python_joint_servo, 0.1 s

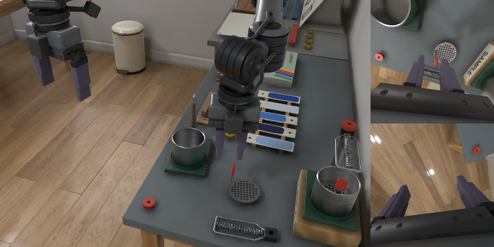R joints 23 -12 -27 76 0 -102 29, 506 19 245, 0 0 -100, 0 100 0, 94. L joints -8 -3 21 98 -34 -90 40, 365 325 120, 0 0 -100, -45 89 0, 32. Torso joints 659. Base. Camera 898 552 603, -68 -43 -59, -54 84 1
right.servo_j([0.400, -0.218, -0.476, 1.325, 0.008, -1.777, 0.513])
right.gripper.move(0.094)
left.servo_j([-0.131, -0.049, 0.367, 1.705, -0.601, -1.563, 0.694])
left.gripper.move(0.032)
torso.move(0.659)
base.move(0.000, 0.000, 0.000)

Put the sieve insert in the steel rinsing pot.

left.servo_j([-0.114, -0.031, 0.388, 1.673, -0.602, -1.548, 0.676])
